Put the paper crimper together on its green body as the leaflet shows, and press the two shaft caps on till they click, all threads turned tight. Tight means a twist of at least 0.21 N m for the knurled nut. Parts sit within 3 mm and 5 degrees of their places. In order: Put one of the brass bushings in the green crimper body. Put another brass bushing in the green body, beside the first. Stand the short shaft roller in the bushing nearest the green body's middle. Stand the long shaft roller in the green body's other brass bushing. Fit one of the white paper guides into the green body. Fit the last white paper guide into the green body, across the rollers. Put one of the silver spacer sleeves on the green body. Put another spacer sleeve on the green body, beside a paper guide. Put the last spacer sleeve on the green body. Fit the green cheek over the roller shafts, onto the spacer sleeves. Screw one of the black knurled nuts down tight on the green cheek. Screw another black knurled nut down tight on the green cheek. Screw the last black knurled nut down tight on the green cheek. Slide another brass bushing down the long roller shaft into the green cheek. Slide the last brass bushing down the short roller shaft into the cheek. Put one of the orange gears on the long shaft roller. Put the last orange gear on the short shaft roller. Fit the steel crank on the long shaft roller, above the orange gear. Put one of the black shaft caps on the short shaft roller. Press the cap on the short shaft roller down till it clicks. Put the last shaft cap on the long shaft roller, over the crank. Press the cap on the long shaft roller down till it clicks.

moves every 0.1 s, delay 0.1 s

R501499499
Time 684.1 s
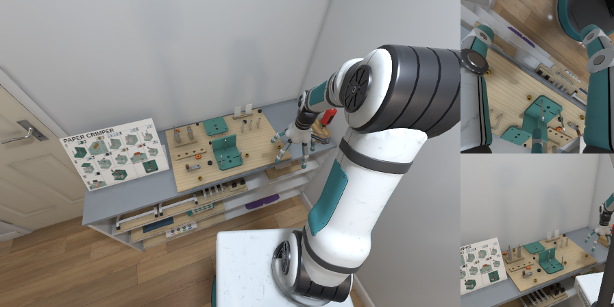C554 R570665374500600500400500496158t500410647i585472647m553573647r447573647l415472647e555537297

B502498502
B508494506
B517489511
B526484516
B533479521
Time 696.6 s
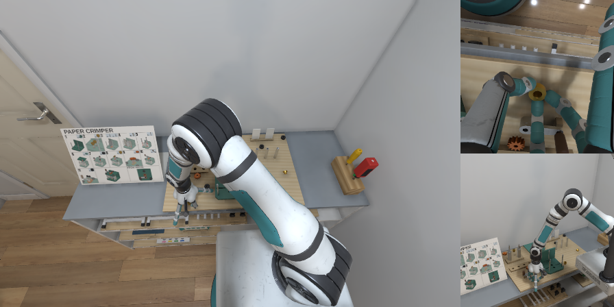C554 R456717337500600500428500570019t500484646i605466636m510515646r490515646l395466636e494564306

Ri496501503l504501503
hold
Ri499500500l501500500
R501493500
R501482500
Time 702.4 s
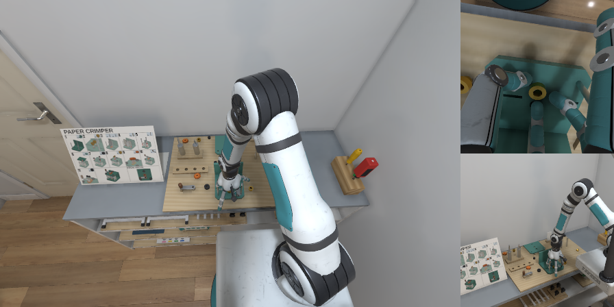C554 R503716352500600500427500569038t500473646i603467637m516522646r484522646l397467637e519557319

Rt500498500i506498495m501501500r500501500l494498495
Rt500507498i501500499m497496498r503496498l499500499
Rt500513495i495502504m494492496r506492496l505502504
Rt500515494i494502505m493490495r507490495l506502505
Ri494502505l506502505
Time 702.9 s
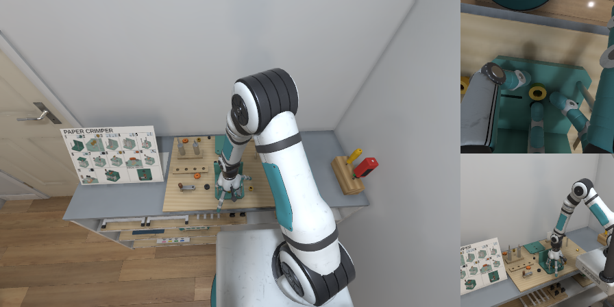C554 R503716351500600500427500569029t500478643i608465633m513518644r487518644l392465633e519557320

Rt500492505i505498495m504506504r496505504l495498495
Rt500492504i505498496m503505503r497505503l495498496
Rt500496503i501500500m502502502r498502502l500499500
Rt500497502i503499497m502503502r498503502l497499497
Rt500497502i502499498m502503502
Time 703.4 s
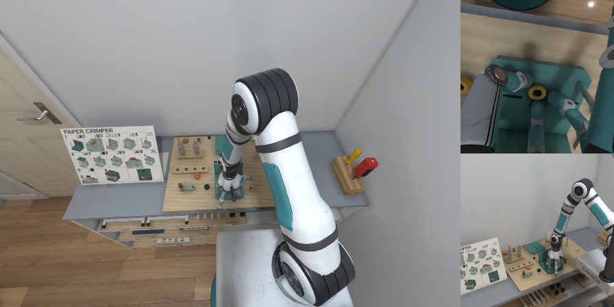C554 R503716352500600500427500569031t500477645i610464632m514519645r486519645l391464632e519557320

R500498500
R501493499t500497501m502502501
R501485499t500499500m501501500
R501473499
R501459499
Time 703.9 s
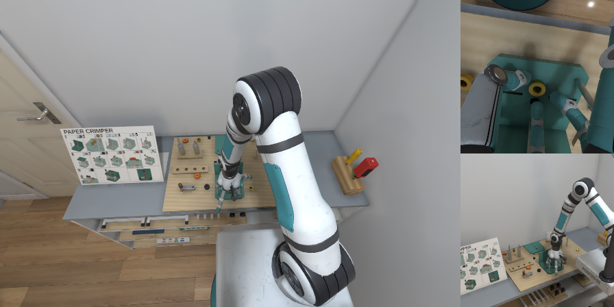C554 R503713351500600500427500569038t500473647i613463629m516522647r485521647l387463629e520555317

R501449500
R502444499
R509448500500510501500
R521457501500525502500
R532474503500539504500
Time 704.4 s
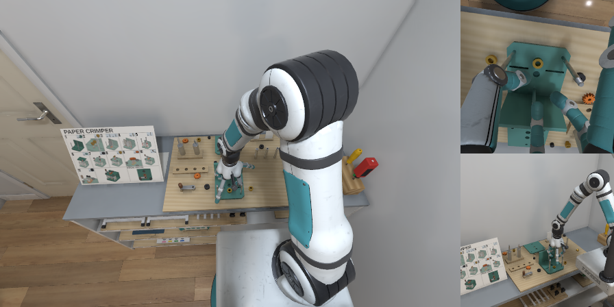C554 R504687352499600501431499573038t500473646i613463629m516522646r484521647l387463629e530540300

R539495503499547505500
R541514503499550505500
R540529503498549504500
R534538503498542504500
R526544502499532503500
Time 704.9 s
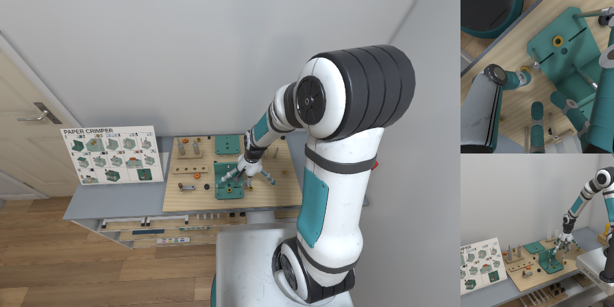C554 R525689354492600503516499599038t500473646i613463629m516522646r485521647l387463629e541540304

R517540500500520502500
R508531499
R503519499500502500500
hold
hold
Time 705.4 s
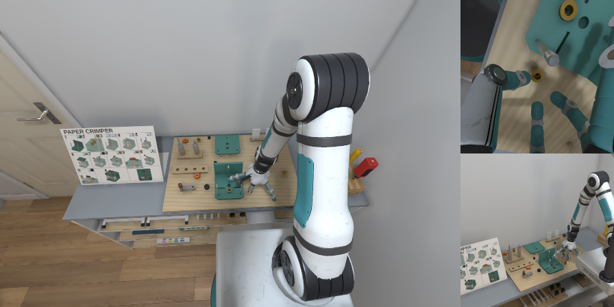C554 R530706354490599504541501591038t500473646i613463629m516522646r485521647l387463629e541548316

R500499499501499500500
hold
hold
hold
R500509500
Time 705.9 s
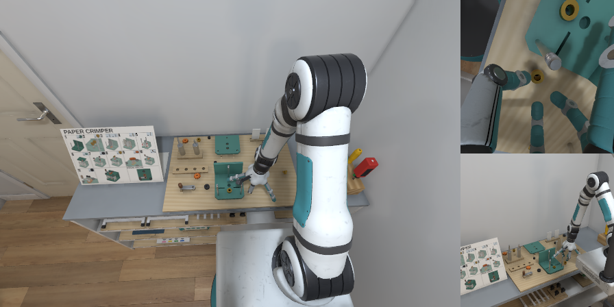C554 R530706354490599504540500592038t500473646i613463629m516522646r485521647l387463629e541548316

R499520500
R498526500
R499523500
R500514500
hold
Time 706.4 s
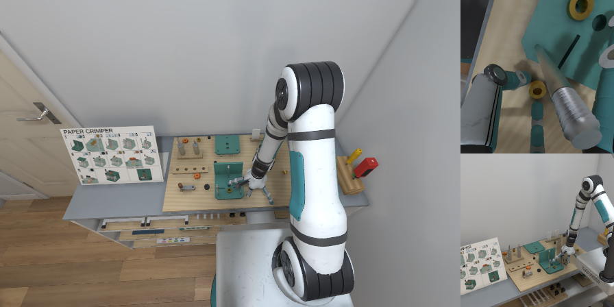C554 R529717355490599504540500592038t500473646i613463629m516522646r485521647l387463629e539557325

hold
hold
Rt500501500m499499500r501498500
Rt500505500m497496500r503495500
Rt500508500m495493500r505493500
Rt500510500m494491500r504495500
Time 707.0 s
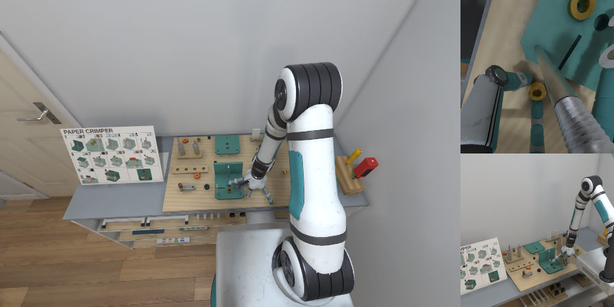C554 R529717355490599504540500592032t500476647i613463629m514520647r486519647l387463629e539557325

Rt500505500m497496500r504495500
Rt500503500m498498500r502498500
Rt500505497i499501501m497496497r504495497l501500502
Rt500511494i496502504m494492495r506492494l504501504
Ri494502505l506502505
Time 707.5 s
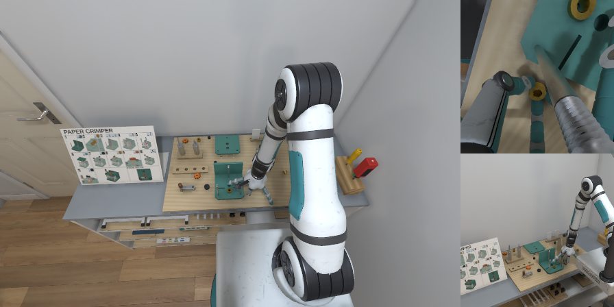C554 R529717355490599504540500592020t500482647i612464630m511514647r490514647l388464630e539557325

Rt500511494i494502505m494492495r506491495l506502505
Ri494502505l506502505
Ri494502505l506502505
Ri494502505l506502504
R501497499i494502504l506502504
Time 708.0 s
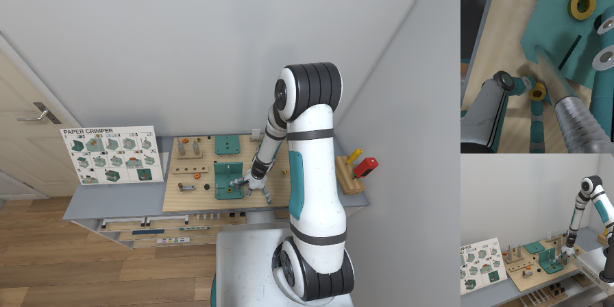C554 R529717355490599504540500592019t500483646i603467638m510514646r490514647l398467638e539557325

R501489498i497501502l506502504
R502478498l507502504
R502462499i497501502l507502504
R499451500500501500500l506502503
R491446501500505500500t500511494m494492495r507491494l505502503
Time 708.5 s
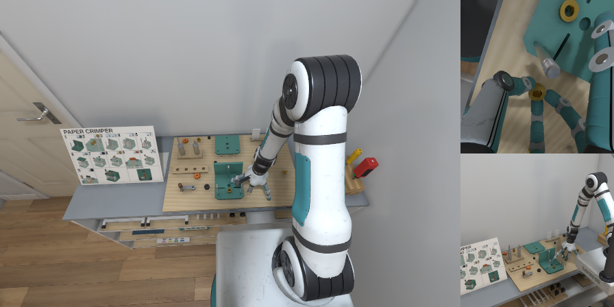C554 R529705354490599505540500591019t500483646i598468641m510514646r490514647l406469643e541550318

R480447502499510500500t500513493m493491494r508490493
R467454505499517500500t500514492m493490493r508488492
R457464508500522500500t500515491m492489493
R452481508500525500500t500515492l501500500
R454496507500524501500m493490494
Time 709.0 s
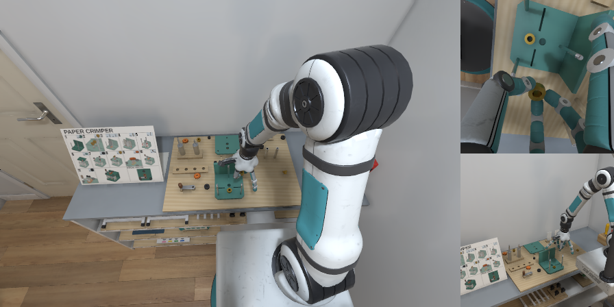C554 R511681358493599508568499574018t500483646i596469642m510514646r490514647l411471645e536537297

R470510505500516501500
R488517502500507501500
R498513499
R501504499t500513493m494491495r507490494
Rt500510494m495493496r506492495
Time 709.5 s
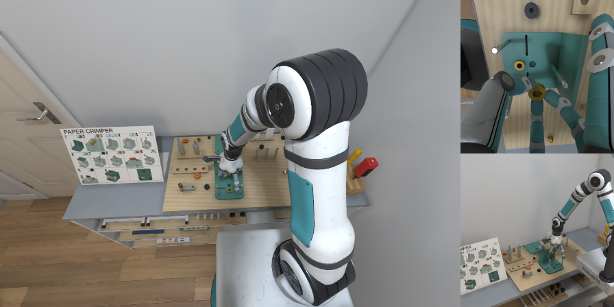C554 R502687359493599508578500563019t500483646i596469642m510514646r490514647l411471645e530540301

hold
hold
hold
hold
R502499499
hold
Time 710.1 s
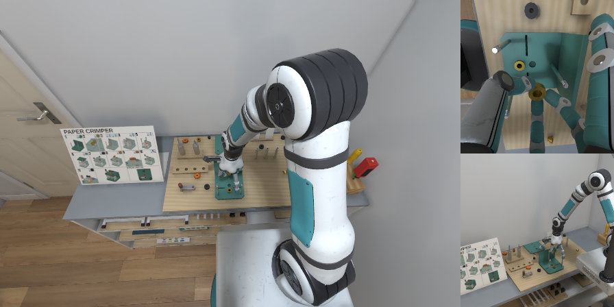C554 R502687360493599508578500563019t500483646i596469642m511514646r490514647l411471645e531540301

hold
hold
R501508499
R501518499500501500500
R501527499
R501533499
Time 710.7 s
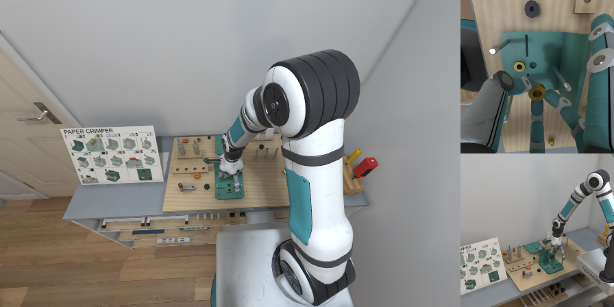C554 R502691360493599508578500562019t500483646i596469642m511514646r490514647l411471645e529542305

R501537499t500511494m494492495r506490494
R501536499t500513494m494491495r507489494
R501530498t500514492m493490494r507488493
R501521499t500515491r508488492
R501511499
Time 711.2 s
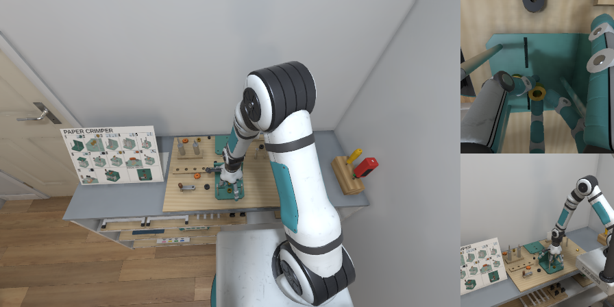C554 R503709359494599508578500562019t500483646i596469642m511514646r490514647l411471645e524553317

Rt500512493m494491494r507489493
Rt500510495m495493496r506491495
hold
hold
R501500499
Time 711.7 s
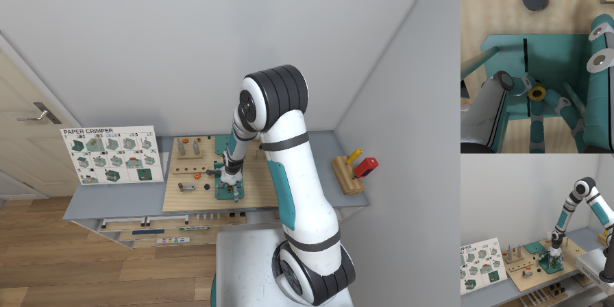C554 R503712359493599508578500562019t500482646i596469642m511514646r490514647l411471645e523555319

R501501499
R500502499
R500503499
R501504499
R501504499
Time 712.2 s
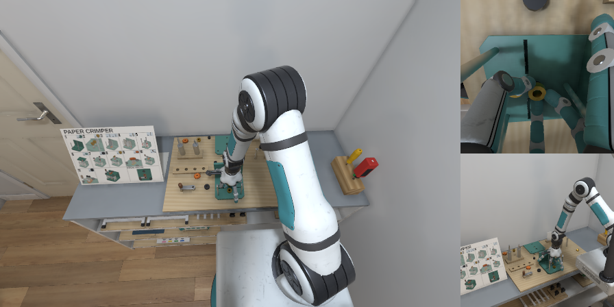C554 R502714359493599508578500562019t500482646i596469642m511514646r490514647l411471645e522556320

R501503499
hold
R501499499t500512493m494492495r507490493
Rt500513493
Rr507489493
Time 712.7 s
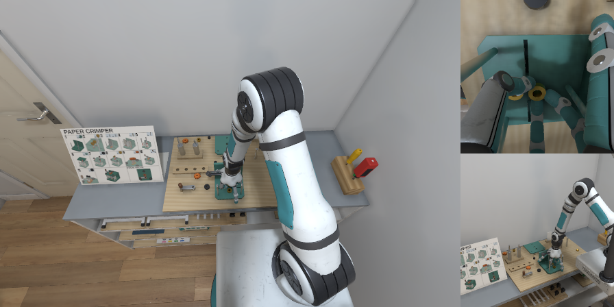C554 R502715359493599508578500562019t500482646i596469642m511514646r490514647l411471645e522557321

hold
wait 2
Rt500510495m495493496r506492495
Rt500504498m498497498r502497498
Rt500499500m500501500r499500500
hold
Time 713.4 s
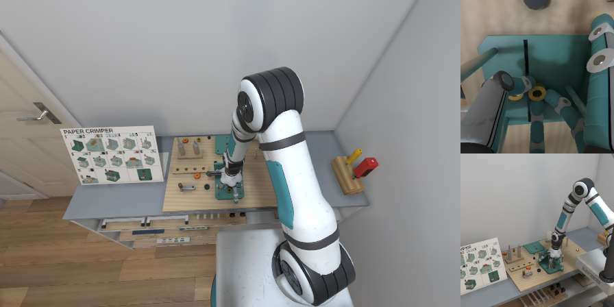C554 R502715359493599508578500562020t500482647i596469642m511514646r489514647l411471645e522557321

Rm500501500r500501500
Rt500500499m501501500r500501500
Rt500498500m502502500r499502500
Rt500497500r498502500
Rt500498500r498502500
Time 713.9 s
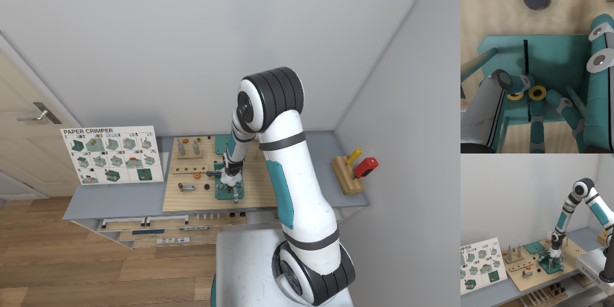C554 R502715359493599508578500562024t500480646i596469642m512516647r489515647l411471645e522557321

Rt500500499r499501500
Rt500501500
hold
R501497499
R501489499
R501479499i507498495r500501500l490497495
R501464499t500499500i511496492l484495491
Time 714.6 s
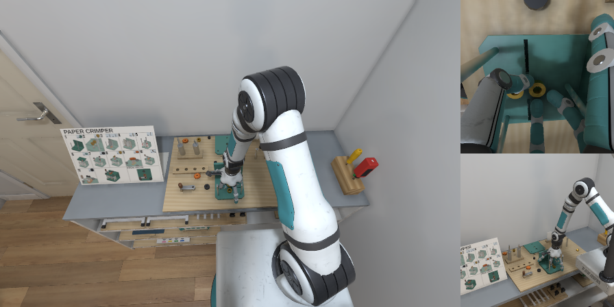C554 R502713359493599508578500562026t500479646i596469642m513517647r487517647l411471645e522556319

R500451500i512496491l484495490
R498443503i508497493m500501500l488496491
R494444507499500499500i505498495l491497492
R481456521498501499500i504499496l493498494
R469469535498502499500i502499498
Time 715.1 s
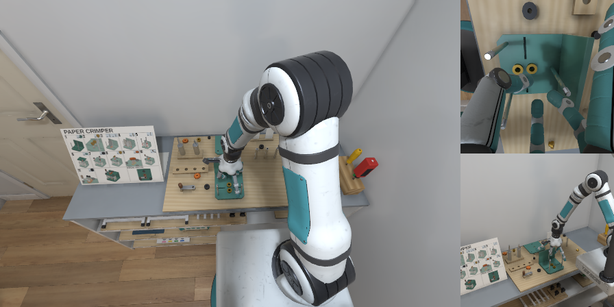C554 R501688361494599508578500562028t500478647i607465634m513518647r487518647l392465633e529542303

R462480542497503498500
R461484544498503498500
R461487544498503499500
R461489544498503499500i503499497
R460492544498504499500
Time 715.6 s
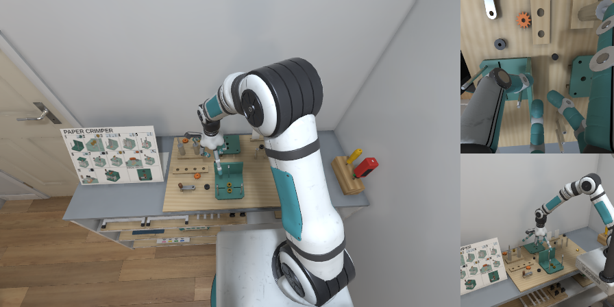C554 R482677382497600504581500558028t500478647i606465635m513518647r487518647l387463629e522549311

R460495543499504499500
R464499540499503499500i504499496
R467503537499502500500
R476509527500502500500
R487516514500501500500
